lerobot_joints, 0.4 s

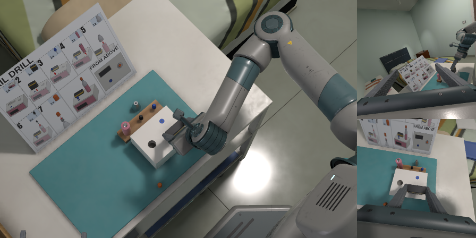R joints 74 20 -96 127 -137 100 108, 525 -32 140, 49 -2 -87, -5 -100 0, 60. L joints 3 33 47 122 105 -81 134, 489 414 388, 70 -71 -7, -70 -68 -21, 128. Torso joints 721. Camera 178 327 1721, 22 -23 -95, -72 -70 1
{"right_j1.pos": 73.7, "right_j2.pos": 20.2, "right_j3.pos": -95.9, "right_j4.pos": 126.9, "right_j5.pos": -137.4, "right_j6.pos": 99.9, "right_j7.pos": 107.8, "right_grip.pos": 47, "left_j1.pos": 3.0, "left_j2.pos": 33.0, "left_j3.pos": 46.8, "left_j4.pos": 122.1, "left_j5.pos": 104.6, "left_j6.pos": -80.7, "left_j7.pos": 134.4, "left_grip.pos": 100, "t1.pos": 720.6}

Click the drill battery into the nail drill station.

{"right_j1.pos": 72.4, "right_j2.pos": 20.4, "right_j3.pos": -97.2, "right_j4.pos": 126.0, "right_j5.pos": -139.5, "right_j6.pos": 98.8, "right_j7.pos": 107.6, "right_grip.pos": 39, "left_j1.pos": 3.0, "left_j2.pos": 33.0, "left_j3.pos": 46.7, "left_j4.pos": 122.1, "left_j5.pos": 104.6, "left_j6.pos": -80.7, "left_j7.pos": 134.4, "left_grip.pos": 100, "t1.pos": 720.6}
